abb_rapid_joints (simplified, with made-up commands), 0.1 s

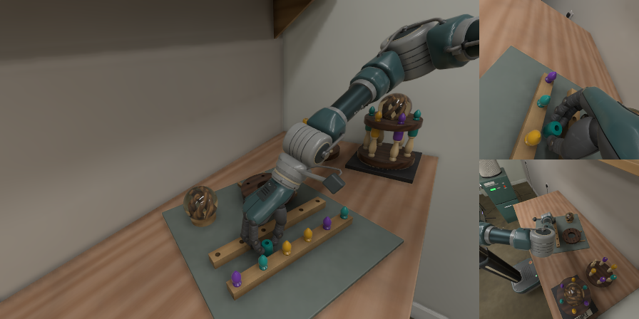R joints 80 38 -111 103 -118 30 -159, 498 -5 41, -1 0 -100, 53 85 -1, 19, tips 15 29 125, 24 64 126, 6 62 125, -10 41 64, -21 39 58. Torso joints 793. Base. Camera 300 300 421, 57 -70 -44, -80 -60 -9
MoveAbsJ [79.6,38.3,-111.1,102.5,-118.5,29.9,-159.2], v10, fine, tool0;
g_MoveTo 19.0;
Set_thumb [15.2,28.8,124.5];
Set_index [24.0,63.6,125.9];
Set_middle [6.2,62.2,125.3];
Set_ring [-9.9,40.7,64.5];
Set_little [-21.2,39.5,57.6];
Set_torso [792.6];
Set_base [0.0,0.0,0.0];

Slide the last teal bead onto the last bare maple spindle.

MoveAbsJ [79.9,38.4,-111.0,102.8,-118.3,30.1,-159.2], v20, fine, tool0;
g_MoveTo 4.0;
Set_thumb [16.0,39.1,122.0];
Set_index [22.9,57.4,123.7];
Set_middle [6.1,58.0,123.6];
Set_ring [-9.9,40.7,61.6];
Set_little [-21.1,39.4,56.3];
Set_base [0.1,0.0,0.0];
